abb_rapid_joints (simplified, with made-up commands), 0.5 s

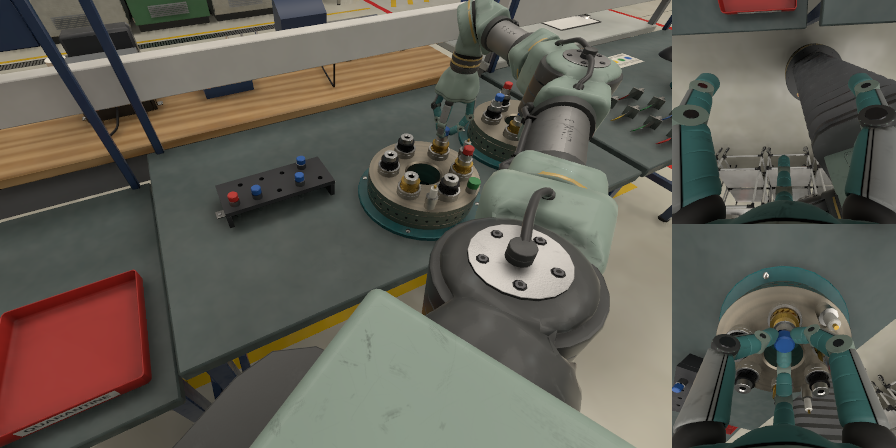R joints 82 90 -81 51 -125 109 -48, 275 -779 144, 2 -1 -100, -90 43 -2, 15, tips 0 -15 145, 14 8 145, -13 8 145. L joints 117 34 -79 117 -103 128 -47, 355 130 364, 0 0 -100, 0 -100 0, 142, tips 0 82 147, 71 -41 147, -71 -41 147. Torso joints 418. Base. Head -53 49. Camera 70 -60 584, 40 -53 -75, -80 -60 0
T_ROB_R: MoveAbsJ [82.1,89.8,-81.1,50.9,-125.3,109.1,-48.4], v10, fine, tool0;
T_ROB_R: g_MoveTo 15.3;
T_ROB_R: Set_thumb [0.0,-15.3,145.2];
T_ROB_R: Set_index [14.4,8.1,145.0];
T_ROB_R: Set_middle [-13.1,7.6,145.2];
T_ROB_L: MoveAbsJ [117.2,33.8,-78.6,116.7,-102.7,127.8,-46.7], v10, fine, tool0;
T_ROB_L: g_MoveTo 142.1;
T_ROB_L: Set_thumb [0.0,82.0,146.6];
T_ROB_L: Set_index [71.1,-41.0,146.5];
T_ROB_L: Set_middle [-71.1,-41.0,146.5];
Set_torso [418.3];
Set_base [0.0,0.0,0.0];
Set_head [-53.0,48.6];

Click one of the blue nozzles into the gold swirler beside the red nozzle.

T_ROB_R: MoveAbsJ [82.9,90.1,-80.1,52.3,-127.9,111.8,-48.9], v20, fine, tool0;
T_ROB_R: g_MoveTo 21.8;
T_ROB_R: Set_thumb [0.0,-19.7,145.7];
T_ROB_R: Set_index [17.8,9.7,145.7];
T_ROB_R: Set_middle [-16.5,9.5,145.7];
T_ROB_L: MoveAbsJ [117.3,34.0,-78.5,116.8,-102.6,127.8,-46.7], v20, fine, tool0;
